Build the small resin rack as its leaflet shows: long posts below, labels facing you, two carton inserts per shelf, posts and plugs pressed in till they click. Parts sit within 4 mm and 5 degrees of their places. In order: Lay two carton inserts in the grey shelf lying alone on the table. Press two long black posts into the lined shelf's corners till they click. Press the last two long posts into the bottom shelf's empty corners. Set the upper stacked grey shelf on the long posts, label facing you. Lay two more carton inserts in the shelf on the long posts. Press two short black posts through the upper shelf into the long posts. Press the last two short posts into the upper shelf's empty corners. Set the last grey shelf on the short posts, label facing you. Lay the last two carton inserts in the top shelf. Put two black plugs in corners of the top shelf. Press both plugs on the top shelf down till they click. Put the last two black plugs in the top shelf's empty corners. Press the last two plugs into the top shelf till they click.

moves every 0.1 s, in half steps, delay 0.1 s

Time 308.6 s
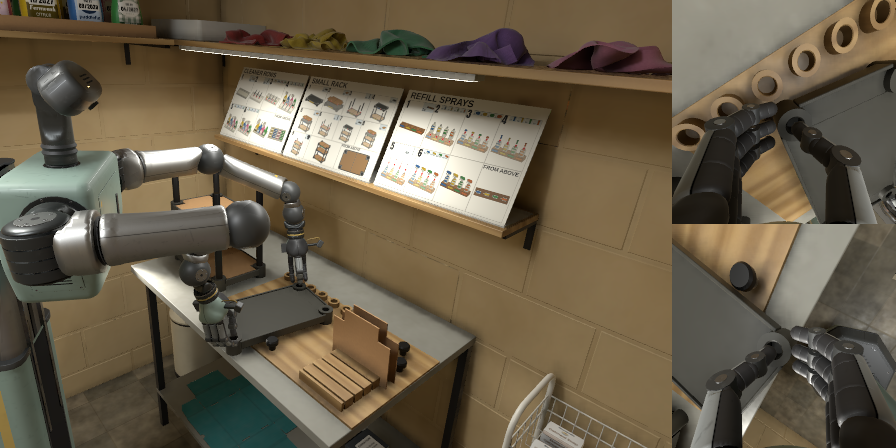C521 R438690517531594515474523406017t500482645i523517646m500517646r477517647e459582463 L482688605513596477516475404017t500518645i523483646m500483647r477483646e403589617

R498520499 L496518498
L497510496
hold
R499498497
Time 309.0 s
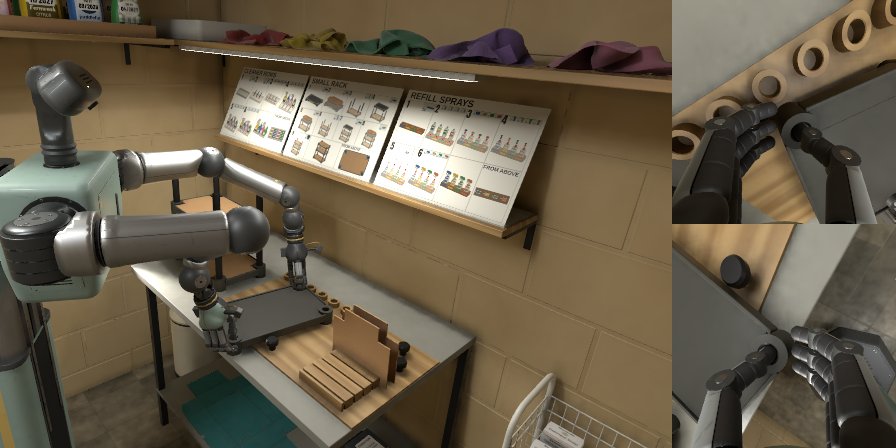C521 R438693517532594515475524406017t500482645i523517646m500517646r477517647e459585464 L482692605513596477516475404017t500518645i523483646m500483647r477483646e404591617

hold
Rt500502500i500499500m500499500r500498499 Lt500497500i500501500m500502500r500501500
Rt500505500i500496500m500496500r500494499 Lt500494500i500504500m500505500r500505500
Rr500495500
Rt500505500i500496500m500496500r500496500 Lt500499499i500504500m500505500r500505500
Rt500499500i500496500m500495500r500496500 L498498499t500500499i500504500m500501500r500505500
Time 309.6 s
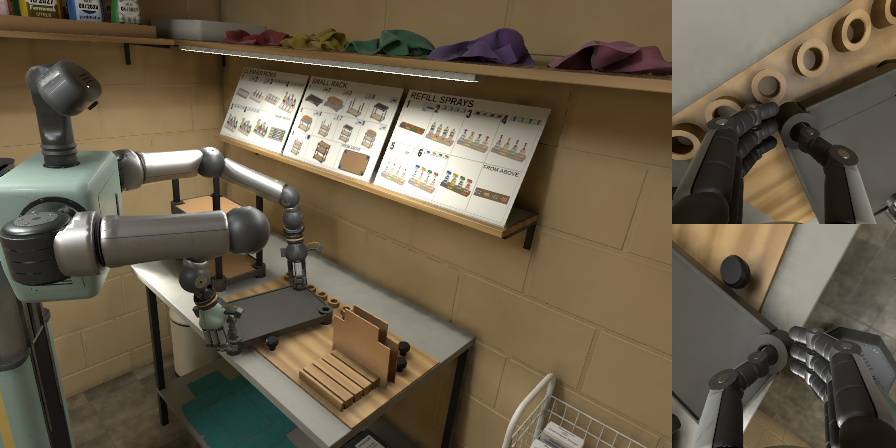C521 R438693517532594515475524406012t500484645i523514646m500514646r477513646e459585464 L482692605513596477516475404011t500515646i523486646m500486647r477486647e403591617

Rt500499500i500496500m500498500r500495500 Li500504500r500505500
Ri500496500m500501500 Li500504500r500505500
Ri500496500r500495500 Li500505500r500505500
Ri500496500r500496500 Lr500504500
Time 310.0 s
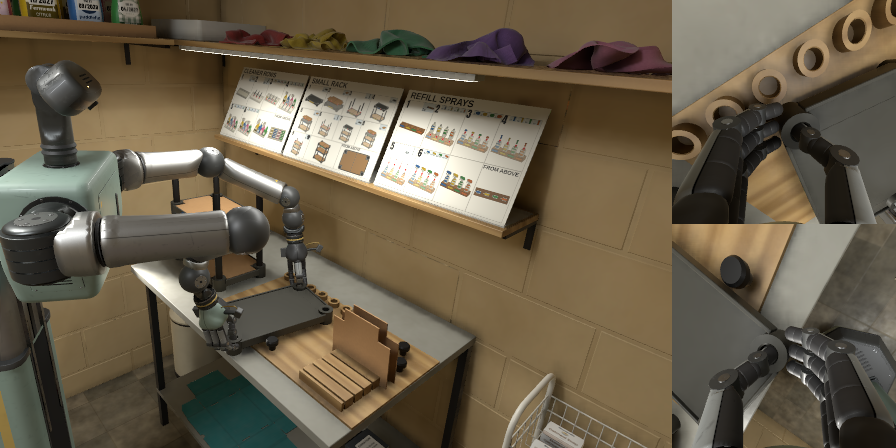C521 R438693517532594515475524406011t500484645i523510646m500513647r477508647e459585464 L482692605513596477516475404012t500516645i523490646m500487647r477492647e404591617

Ri500496500 Li500505500
Rt500505498i500499499m500497499r500498499 Lt500490496i500503498m500506498r500504498
Rt500513495i500496498m500493498r500495497 Lt500481491i500507496m500511496r500509495
Rt500515493i500496497m500492497r500493496 Lt500473486i500510494m500515494r500513493
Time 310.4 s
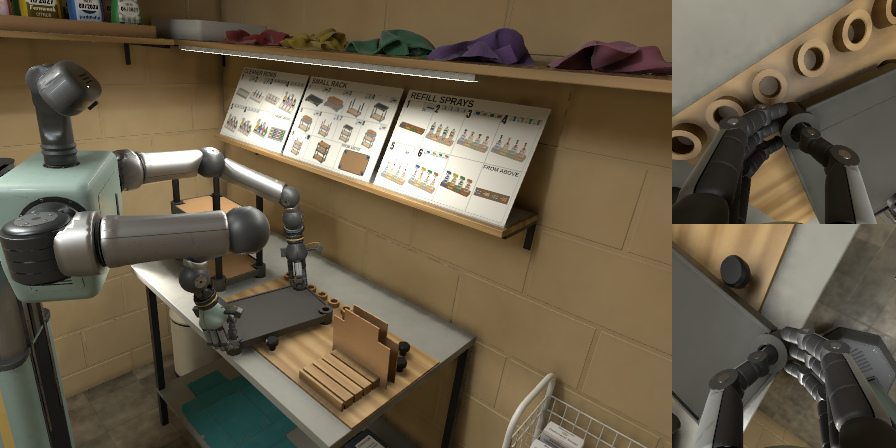C521 R438693517532594515475524406012t500484645i523506646m500514647r477506647e459585464 L482692605513596477516475404011t500516645i523495646m500487647r477494647e404591617

Rt500515493i500495498m500492497r500492496 Lt500473485i500510495m500516493r500515492
Rt500517492i500495498m500491496r500490495
Rt500519491i500495498m500489496r500488495 Lt500474485i500505498m500517492r500516492
Rt500522489i500495497m500488495r500487494 Li500504498
Rt500524487i500494497m500487495r500485493
Rt500526485i500492496m500485494r500484492
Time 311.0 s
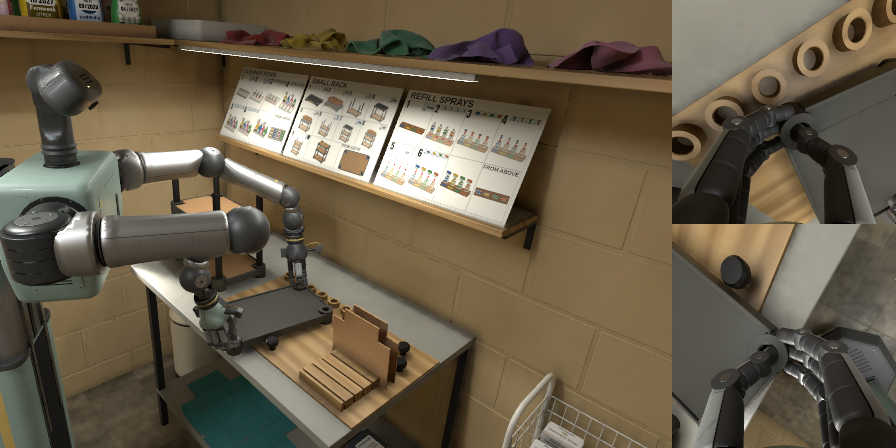C521 R438693517532594515475523406007t500487644i523501643m500512646r477506646e459585464 L482692605513597477515475404007t500513644i523502642m500488646r477495646e404591617

R497496496 L499494497
R498480499 L499478497
R500460500i500493497 L500458496
R501450498 L498448495500498500500
R505446494500498500500 L499446493500496500500
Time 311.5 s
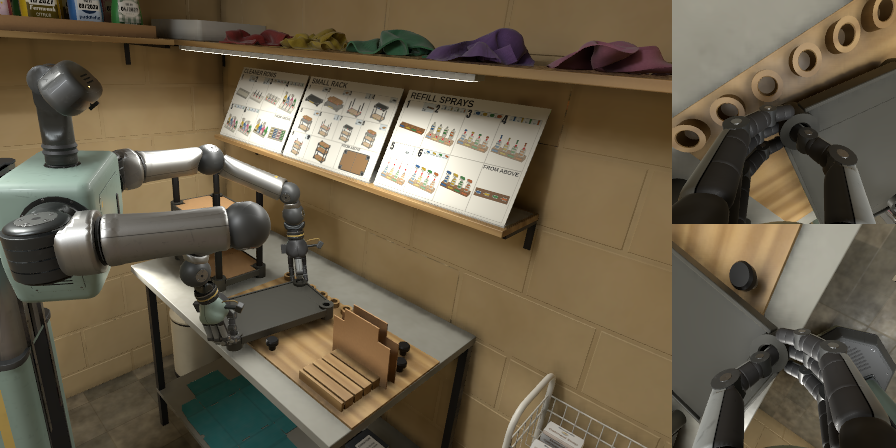C521 R438688518532594515475523406006t500487644i523501643m500512646r477506646e459582463 L482687604513597478515476404007t500513644i523502642m500488646r477494646e403589617

R519440485500494500500e507450459 L500444491497492501500
R531436478501492498500e510446440 L502440487497490501500
R535438475503490499500e508452430 L503438486499488502500
R536436473502488501500 L501436485499488502500
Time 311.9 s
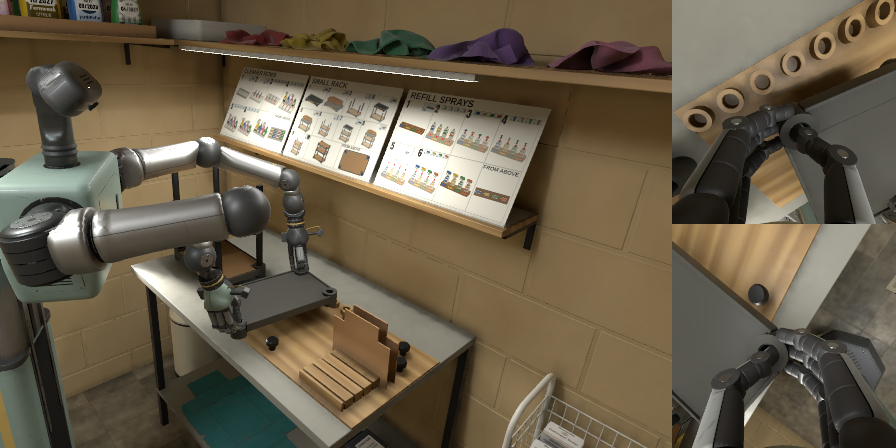C521 R443676514531594515480522405006t500488644i523501644m500512646r477506646e460572456 L483675603514597478520475405007t500513644i523501642m500488646r477494646e401583619

R536434473500488500500 L500438487497488501500
R535436475500490500500 L500440487497488501500
R535436475502490501500 L499440484499488502500
R534438472502490501500 L498440481499488502500
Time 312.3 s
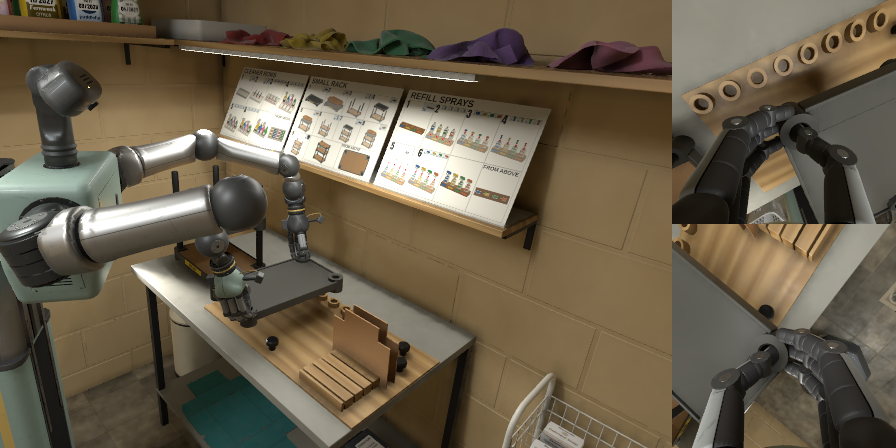C521 R452662509528594517488522403006t500488644i523501644m500512646r477506646e460562440 L483662601515597479528475407007t500513644i523501642m500488646r477494646e399578620

R534438468501490498500 L498440477497488501500
R532438467501490498500 L497440476498488499500
R531438469500488500500 L497440476498488499500e499460493
R531438469500488500500 L495442475497488501500e504456488
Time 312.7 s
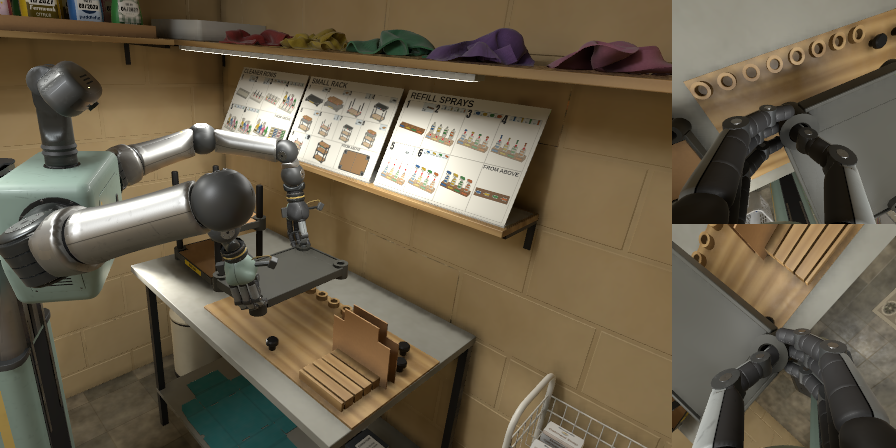C521 R459649502527594519496521402006t500488644i523501644m500512646r477506646e457555424 L483650596517596480536475410007t500513644i523501642m500488646r477494646e398573620

R532440467502490501500 L496440473499488502500e501464489
R531440466502490501500 L496442473499488502500e499462488
R530440463500490500500 L495442470498488499500e497456487
R528444463501490498500 L491442469498488499500e495458488
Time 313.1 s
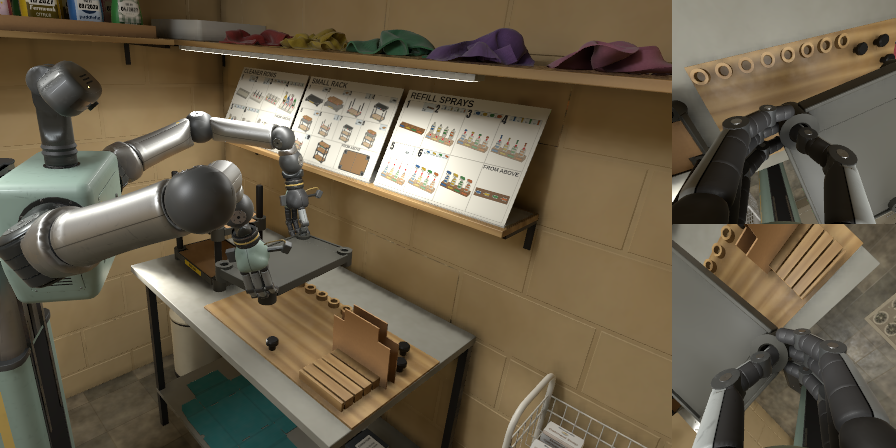C521 R467636496524595521504521402006t500488644i523501644m500512646r477506646e452551410 L482637591518596481544475414007t500513644i523502642m500488646r477494646e397563618

R527444464503490499500 L491444469500488500500t500475486m500518492r500517491e500466487
R528442463502490501500 L492442467500488500500e499462484
R529442461502490501500 L493442465497488501500e498458481
R527442460503490499500e473488464 L491442464497486501500e498464481
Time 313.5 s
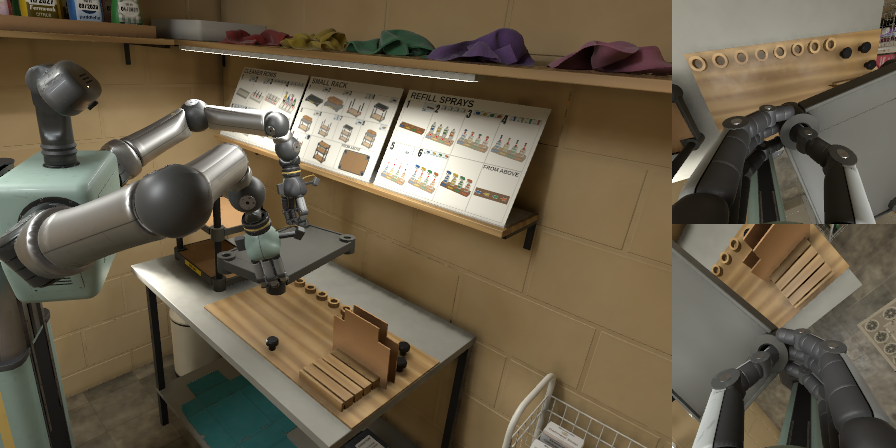C521 R473624488522595523512521403006t500488644i523501644m500512646r477506646e447548400 L481625584519596482550475417007t500513644i523502642m500488646r477494646e395554616

R525444459501490498500e465474467 L489442461500486500500e496460480
R524442456501488498500e465474471 L487442460500488500500e496458478
R525440454502488501500e467480472 L487442455498488499500e497462476
R526442453502490501500e465478476 L486442453498486499500e496458473
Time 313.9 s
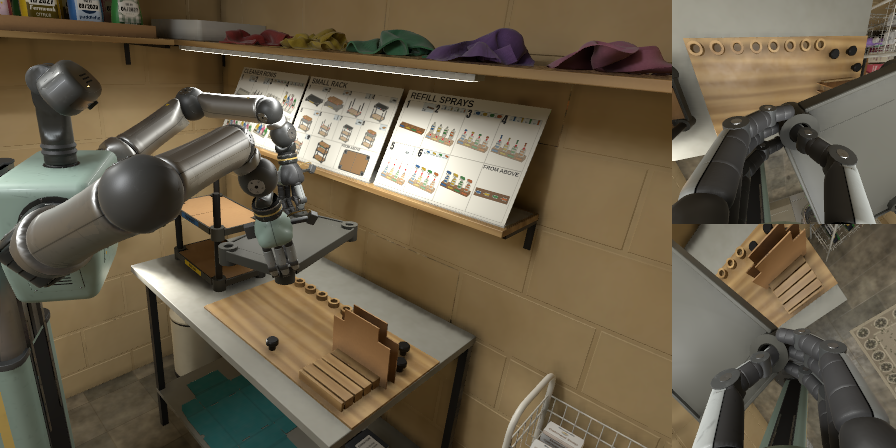C521 R479612479521594525521521405006t500487644i523501644m500512646r477506646e439543392 L479613575521596484557475422007t500513644i523502642m500488646r477494646e393545612

R525442450501490498500t500525486i500493496m500484493e470480480 L487442451498486499500e497460471
R524442452501488498500e471478486 L487442451498486499500e497458467
R520452461502490501500e474476494 L487452460500488500500e496462469
R514460471502494501500e482480500 L488460470500492500500e497472474
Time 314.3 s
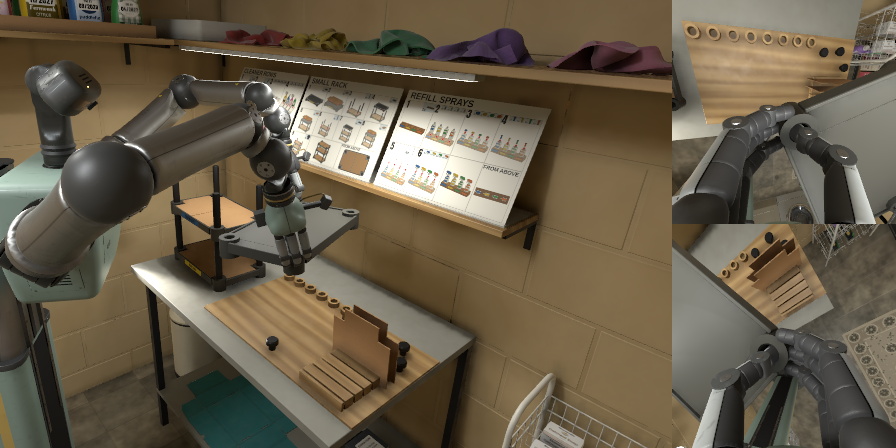C521 R485600469518594527529521407006t500487644i523501643m500512646r477506646e432539387 L476601564522596486564474428007t500513644i523502642m500488646r477494646e391535606

R505478485 L494478486e502490487
Le504500497
R499498502501500498500 L498500504498498499500
hold
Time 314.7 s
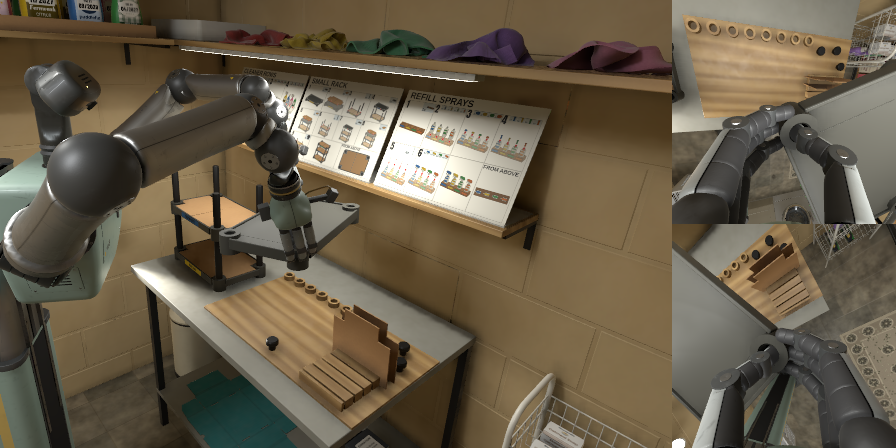C521 R487596466517594528531522407006t500487644i523501643m500512646r477506646e429536386 L475598561523597487566475429007t500513644i523502642m500488646r477494646e391531603

hold
L496496500
B500500505
B501500513
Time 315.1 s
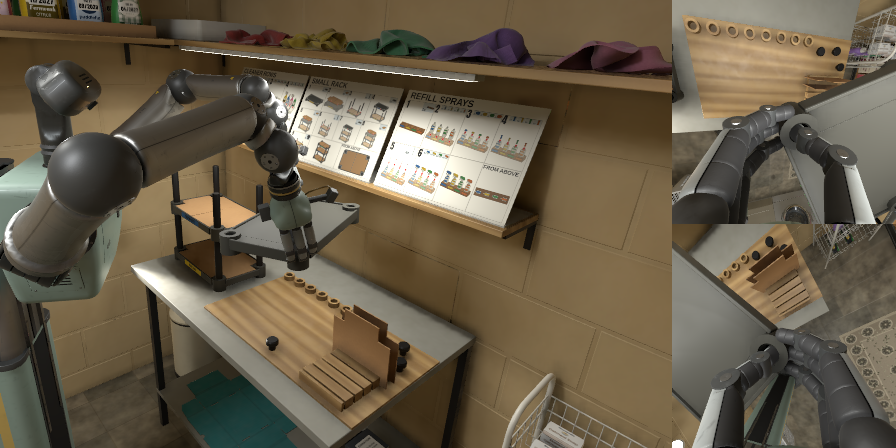C521 R487596466518594528531521407006t500487644i523501643m500512646r477506646e429536386 L475598561523596487566475429007t500513644i523502642m500488646r477494646e390532603

B501501522
B501501531
B502501540
B503501548
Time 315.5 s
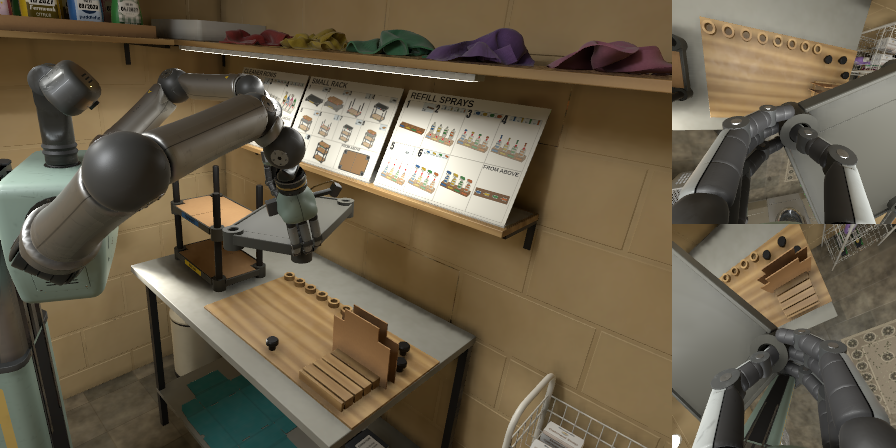C521 R489597477516594529538521410006t500487644i523501643m500512646r477506646e435536392 L470598572524596488571475434007t500513644i523502642m500488646r477494646e383532606

B503502554
B502502562
B503502567
B503502571
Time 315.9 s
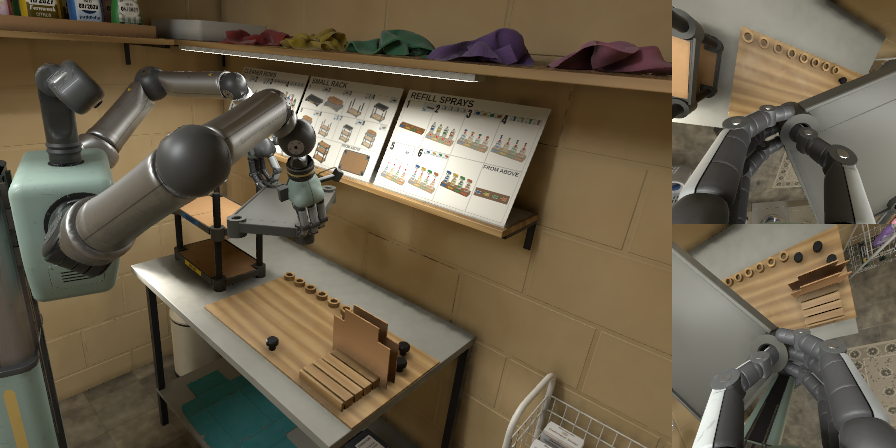C521 R490597504510594531553521418006t500487644i523501643m500512646r477506646e451536409 L454598593525596493582475448007t500513644i523502642m500488646r477494646e364532612

B503503575
R496496498 Lr500518490 B504503578
B504503580
B503502580
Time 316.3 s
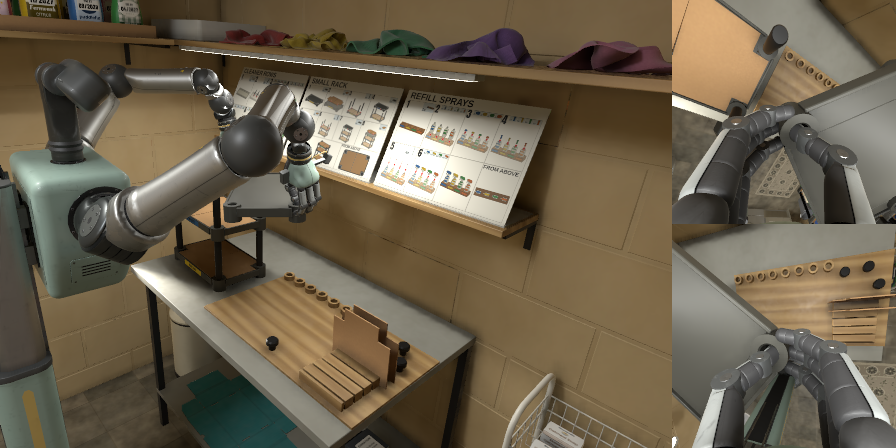C521 R483596538503594533571521433006t500487644i523501643m500512646r477506646e467536437 L428598617527596499591474468007t500513644i523502642m500488646r477494646e337532614

B503502578
B504502577
B504503575
B503503571
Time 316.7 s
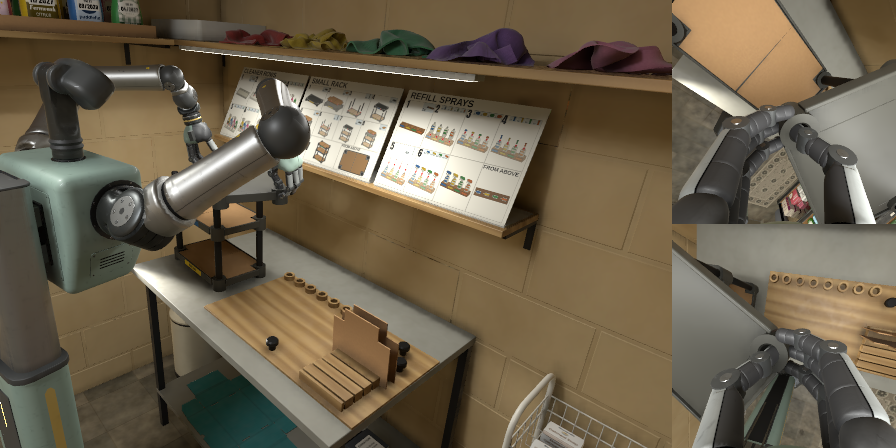C521 R468596571495594532585521452006t500487644i523501643m500512646r477506646e477536469 L395598635526596505596474491007t500513644i523502642m500488646r477494646e308532610

B503502567
B503502562
B503502555
B502501547
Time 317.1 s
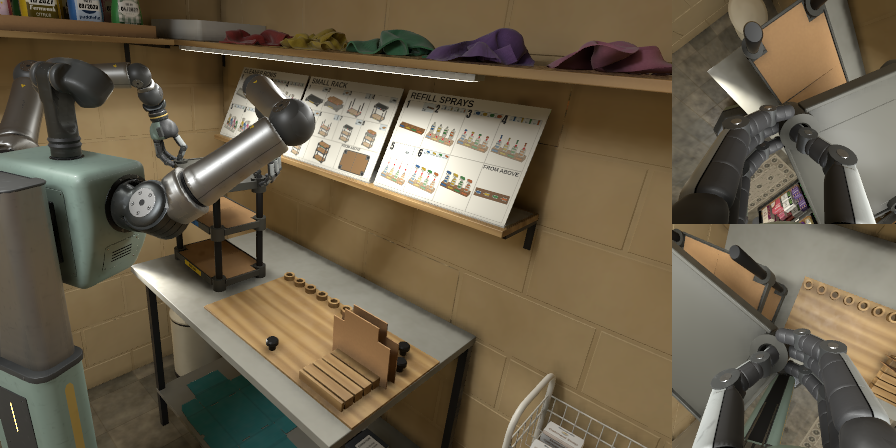C521 R450596596488594531593521470006t500487644i523501643m500512646r477506646e479536499 L366598643525596510596474511007t500513644i523502642m500488646r477494646e284532601

B501501540
B501501532
B501501523
B501500515
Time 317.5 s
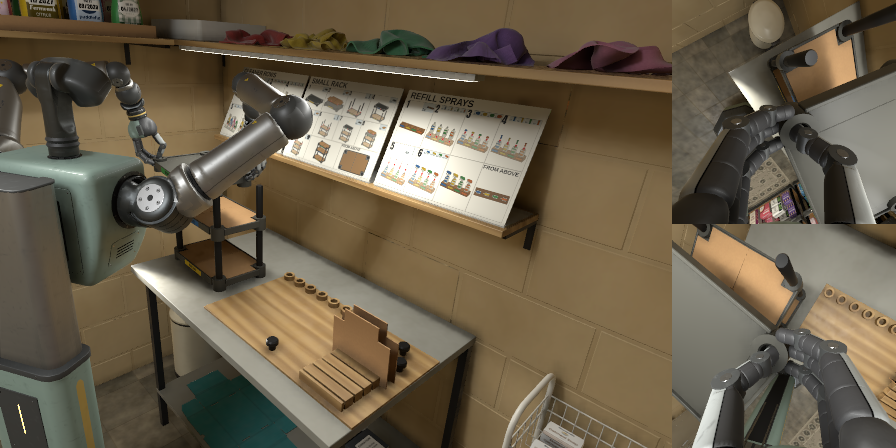C521 R437596607485594529596521480006t500487644i523501643m500512646r477506646e477536516 L349598645523596513594474521007t500513644i523502642m500488646r477494646e271532593

hold
hold
hold
hold
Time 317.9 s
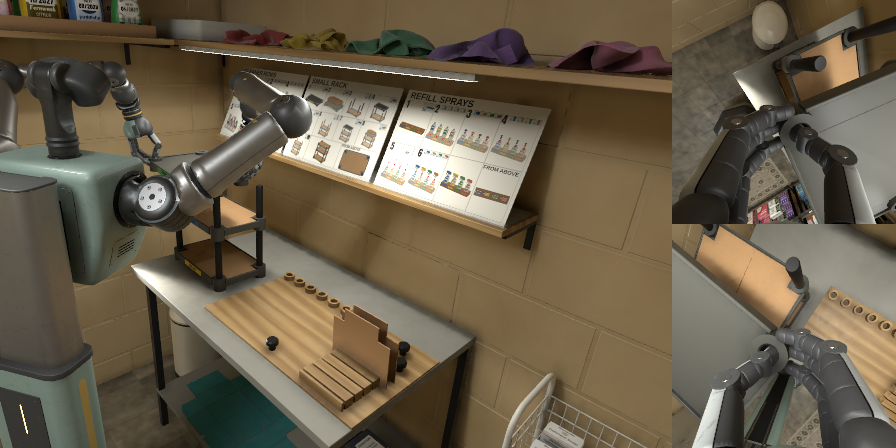C521 R436596609485594529596521482006t500487644i523501643m500512646r477506646e477536519 L346598645523596513594475523007t500513644i523502642m500488646r477494646e269532591

R497496496500500500500
hold
hold
hold
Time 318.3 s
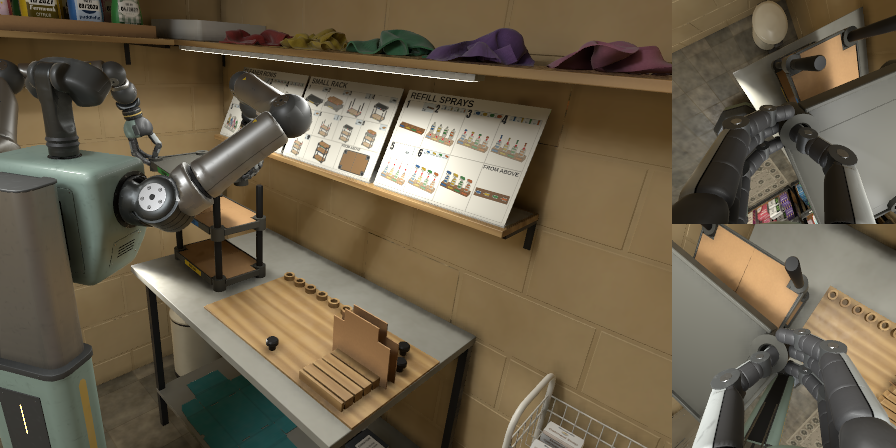C521 R436596609485595529596521482006t500487644i523501643m500512646r477506646e477536520 L346598645523596513594475523007t500513644i523502642m500488646r477494646e269532591

Rt500524487m500483492r500483491
hold
R499498502 L500498500500500500500
R508500520502498501500 L507502513500498500500
R518504540500496500500 L515506528501494498500
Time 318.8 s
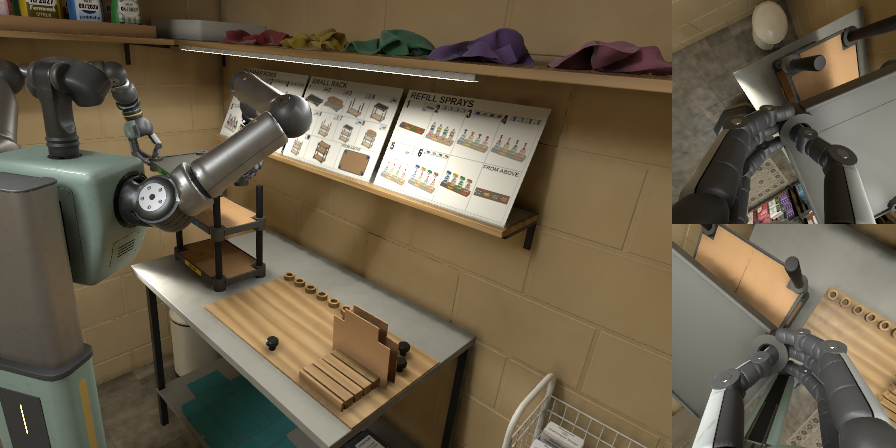C521 R436596609485595529596521482006t500487644i523501643m500511646r477506646e477536520 L347598645523597513594475523007t500513644i523502642m500488646r477494646e269531591

R526510560500496500500 L523510543501492498500
R530512573502494501500 L528510552501492498500
R531508576502494501500 L528508555501494498500
R526504573502494501500 L524504555501494498500t500476487i500503499r500519490
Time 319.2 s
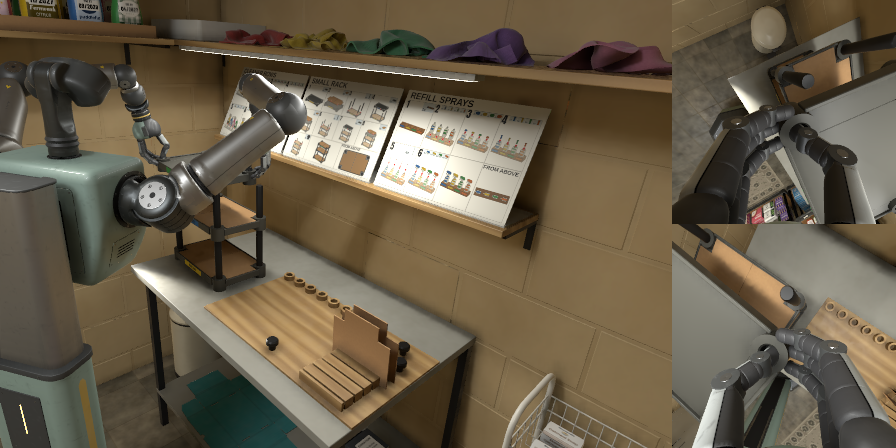C521 R442599622484595528597520486006t500487644i523501643m500511646r477506646e473536529 L351600654522596514593475527007t500513644i523502642m500488646r477494646e277533595

R514496565 L515498555
R505490552 L510490547
R499490529 L504490527501498498500
R496494507
